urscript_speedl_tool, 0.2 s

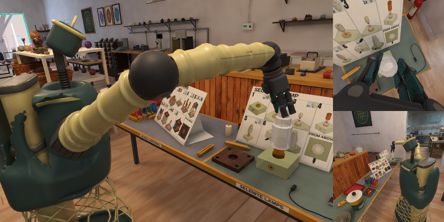R 434 328 812, 38 93 1, 3 0 -100, 39. Base. Camera 593, -2 35 94, 100 7 0

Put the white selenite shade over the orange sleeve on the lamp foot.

speedl(in_tool([-0.036, -0.003, 0.090, 0.00, 0.00, 0.00]), a=5)
rq_move(255)
set_base([0.000, 0.000, 0.00])
